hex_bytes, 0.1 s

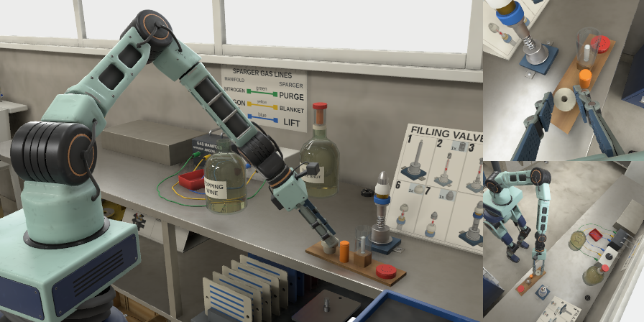R 191 569 1131, 61 79 -3, -5 0 -100, 40. Camera 1445, -1 31 95, 100 4 0

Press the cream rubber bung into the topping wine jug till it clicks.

80F7F77EA800800800C07
